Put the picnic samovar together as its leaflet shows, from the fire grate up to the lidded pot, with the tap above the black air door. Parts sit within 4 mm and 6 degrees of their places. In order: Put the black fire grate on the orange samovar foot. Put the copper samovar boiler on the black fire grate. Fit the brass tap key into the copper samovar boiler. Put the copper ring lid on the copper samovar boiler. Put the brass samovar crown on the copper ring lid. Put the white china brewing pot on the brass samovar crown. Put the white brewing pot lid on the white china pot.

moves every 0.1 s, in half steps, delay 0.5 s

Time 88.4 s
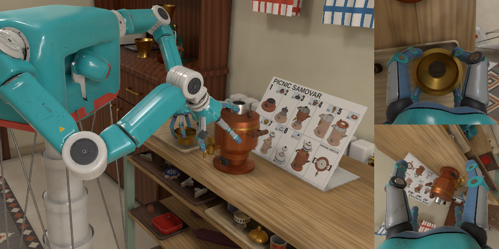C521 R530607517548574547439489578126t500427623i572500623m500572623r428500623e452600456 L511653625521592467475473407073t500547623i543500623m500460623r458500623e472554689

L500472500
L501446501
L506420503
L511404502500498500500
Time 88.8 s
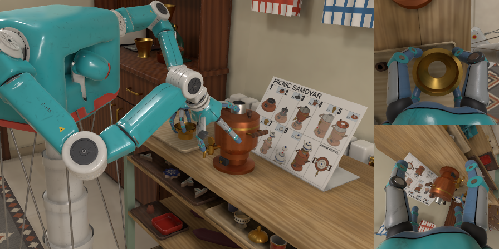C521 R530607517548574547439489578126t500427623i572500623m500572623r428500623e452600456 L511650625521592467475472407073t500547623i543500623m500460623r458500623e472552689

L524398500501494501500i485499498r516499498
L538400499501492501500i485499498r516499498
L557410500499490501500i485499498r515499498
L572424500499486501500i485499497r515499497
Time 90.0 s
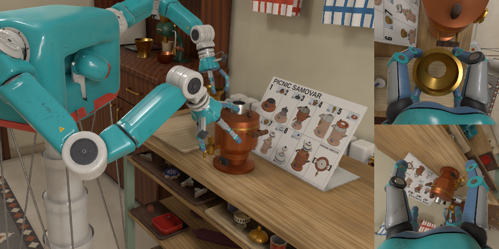C521 R530607517548574547439489578126t500427623i572500623m500572623r428500623e452600456 L539607623526592471495472404073t500547623i543500623m500460623r458500623e474539686

L515466406499480499500i485498498r515499498e565518440
L509482414500482500500i485498497r515498497e559518437
L505500435500488500500i485498497r516498497e544516451
L502516459499492499500i485498497r516498497
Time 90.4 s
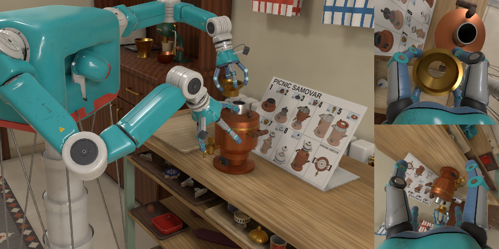C521 R530608517547574547439489578126t500427623i572500623m500572623r428500623e452601456 L550599610530592476510471405073t500547623i543500623m500460623r458500623e486544680

L500514482i485498498r515498498
Li485498498r515498498
L497498500i485498497r515498497
Li485498497r516498497
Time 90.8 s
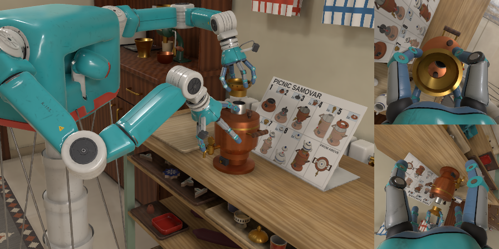C521 R530607517548574547439489578126t500427623i572500623m500572623r428500623e452600456 L554594590533592479523471407073t500547623i543500623m500460623r458500623e500549666

Li485498497r516498497
Li485498497r515498497
Li485498498r515498497
L496496502i485498498r515498497
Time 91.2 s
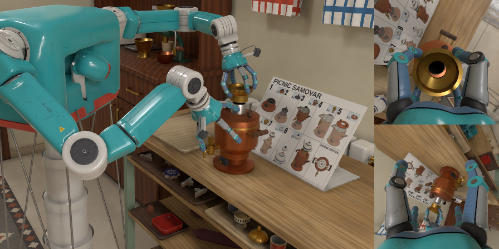C521 R530607517548574547439489578126t500427623i572500623m500572623r428500623e452600456 L554597587534592480526470408073t500547623i543500623m500460623r458500623e504551662

Li485498498r515498498
Li485498497r515498497
Li485498497r515498497
Li485498497r515498497
L499500501i485498498r515498498
L500502503i485498498r515498498
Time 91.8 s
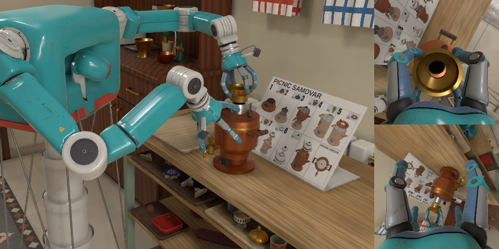C521 R530607517547574547439489578126t500427623i572500623m500572623r428500623e452600456 L554597587534592479525470408073t500547623i543500623m500460623r458500623e503551662

L501506501499500501500i485497498r515497498
L500506500i485497497r516497497
L499506501i485497497r516497497
L499506501499500499500i485497497r516497497
L499506501i485497497r516497497
L497506500i485497497r516497497
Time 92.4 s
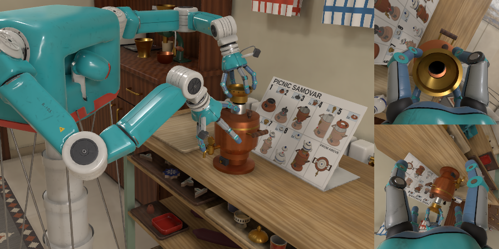C521 R530607517547574547439489578126t500427623i572500623m500572623r428500623e452600456 L554598587534592479526470408073t500547623i543500623m500460623r458500623e503552662

L497508500i485497498r516497497
L497508500i485497498r516497497
L497506500i485497498r516497497
L497506500i485497497r515497497
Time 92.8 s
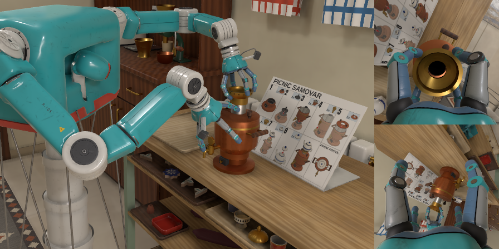C521 R530607517547574547439489578126t500427623i572500623m500572623r428500623e452600456 L554600587534592478525469408073t500547623i543500623m500460623r458500623e503553663

L497506500i485497497r515497497
L499506501i485497497r515497497
L499504501i485497497r515497497
L497502500i485497498r515497498
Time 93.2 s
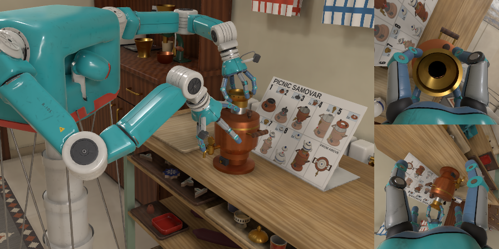C521 R530607517547574547439489578126t500427623i572500623m500572623r428500623e452600456 L554602587534592478526469408073t500547623i543500623m500460623r458500623e503554663

Li485497498r515497498
Li485497498r515497498
Li485497498r515497498
L499496501t500494500i485497498r515497498
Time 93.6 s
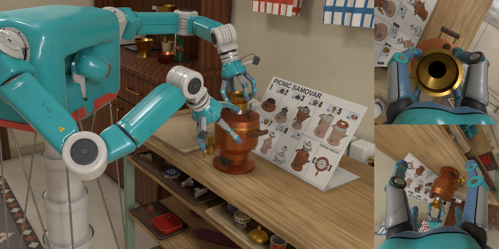C521 R530607517547574547439489578126t500427623i572500623m500572623r428500623e452600456 L554604587534592478525469408073t500547623i543500623m500461623r458500623e503554663

Li485497498m499513498r515497498
Li485497497r515497497
Li485497498m499513498r516497498
L499498499t500496500i491498499m500508499r510498499
Lt500499500i498500500m500501500r502500500
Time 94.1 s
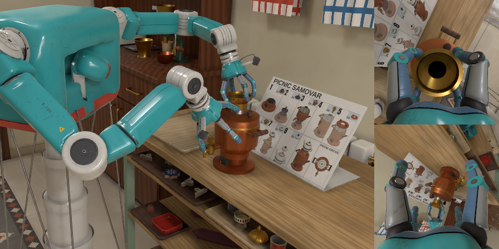C521 R530607517548574547439489578126t500427623i572500623m500572623r428500623e452600456 L554604587534592479525469408073t500547623i543500623m500461622r458500623e503554663

Lt500501500i501500500m500499500r499500500
Lt500503500i502500500m500498500r498500500
L499498501t500504500i503500500m500497500r497500500
Lt500506500i508500500m500491500r492500500
Lt500511500i514500500m500482500r486500500
Lt500507500m500485500
Lm500491500
hold
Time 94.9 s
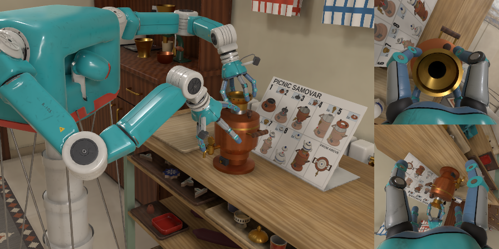C521 R530607517547574547439489578126t500427623i572500623m500572623r428500623e452600456 L554604587534592479525469408079t500550624i545500623m500458623r455500623e503554662

hold
hold
L497490500
L495470503
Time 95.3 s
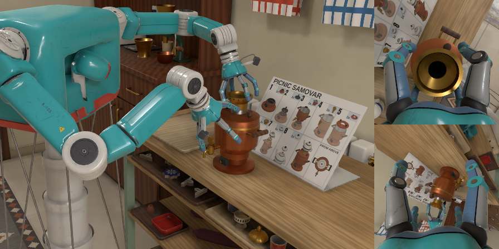C521 R530607517547574547439489578126t500427623i572500623m500572623r428500623e452600456 L554604587534592478526469408103t500559624i558500623m500442623r442500623e503554663

L492452509500498500500
L488448519500490503500
L486460533500482506500t500506499i506500500m500493500r493500500
L486480552500472506500t500512499i512500500m500488500r487500500
L485498562500466508500r489500500
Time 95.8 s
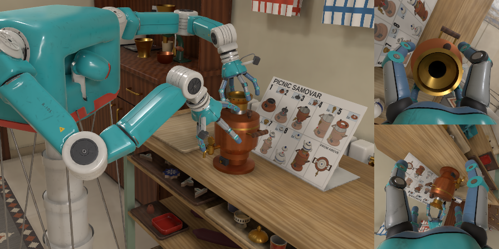C521 R530607517547574547439489578126t500427623i572500623m500572623r428500623e452600456 L554602587533592478526469408104t500559624i559500623m500442623r442500623e503553663

L485510565499462510500t500506500
L486516563500462508500
L487520566500462508500
L487522566500464508500
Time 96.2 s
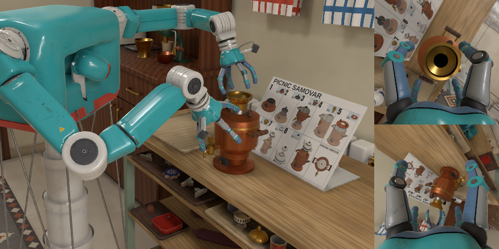C521 R530607517547574547439489578126t500427623i572500623m500572623r428500623e452600456 L552594594533593483538470412116t500565623i565500623m500435623r435500623e500548667

L487522566500464508500
L488522564502462510500
L488524564502462510500
L488524564500462508500
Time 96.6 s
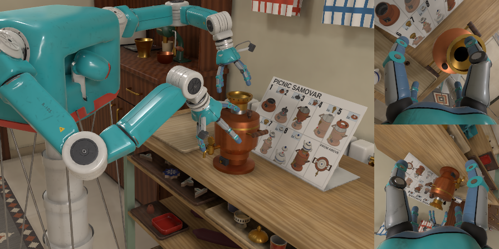C521 R530607517547574547439489578126t500427623i572500623m500572623r428500623e452600456 L549598609531595491563473427126t500571623i571500623m500429623r429500623e493547674

L488522564500462506500
L488522564503462505500
L486524563503464505500
L486524563502464504500
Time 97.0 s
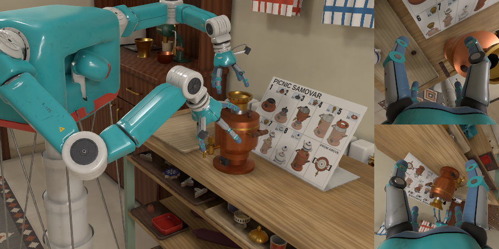C521 R530607517547574547439489578126t500427623i572500623m500572623r428500623e452600456 L546603623525597500582479447126t500571623i571500623m500429623r429500623e488545679

L488524564503462503500
L488524564504462504500
L488524564506462503500
L488522564504462501500
